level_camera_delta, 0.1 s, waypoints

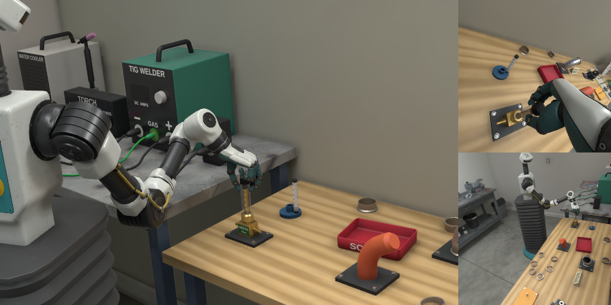R -16 759 1814, 0 100 0, 100 0 5, 17, tips 16 30 124, 24 62 125, 6 63 125, -10 40 62, -21 40 56. Base. Camera 916, -3 34 94, 100 8 0

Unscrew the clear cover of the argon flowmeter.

R500500500500441500485t499513497i499494499m500493498r500500497l500500498 B499500500
